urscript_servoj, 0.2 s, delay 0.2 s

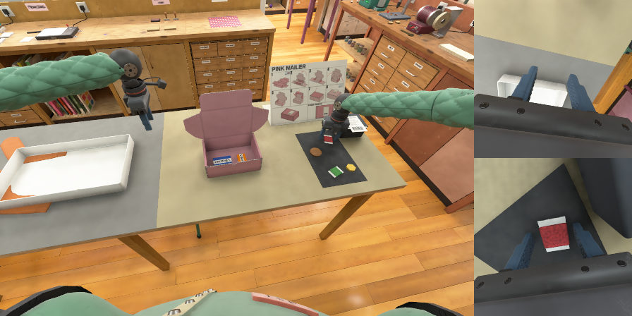R joints 84 43 -118 69 99 -58 33, 899 -435 14, 0 1 -100, -14 -99 -1, 64. L joints 83 62 -90 111 86 -86 -28, 709 352 256, -4 -1 -100, -97 -22 4, 50. Torso joints 817. Base. Head 2 50. Camera 142 4 751, 63 2 -77, 4 -100 0
servoj([1.4711, 0.7440, -2.0663, 1.2030, 1.7215, -1.0105, 0.5705]) # right
rq_move(106) # right
servoj([1.4563, 1.0905, -1.5760, 1.9446, 1.5089, -1.5045, -0.4884]) # left
rq_move(139) # left
set_torso([0.817])
set_base([0.000, 0.000, 0.0000])
set_head([0.0392, 0.8731])

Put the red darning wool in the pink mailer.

servoj([1.4708, 0.7429, -2.0666, 1.2019, 1.7219, -1.0118, 0.5709]) # right
rq_move(114) # right
set_base([0.000, 0.000, -0.0005])
